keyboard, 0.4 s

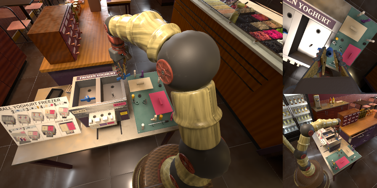R -111 529 534, 1 100 0, 72 -1 69, 23. Base. Camera 887, 0 81 58, 100 0 0

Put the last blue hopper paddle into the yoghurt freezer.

> a60 f19 s56 e12 x22
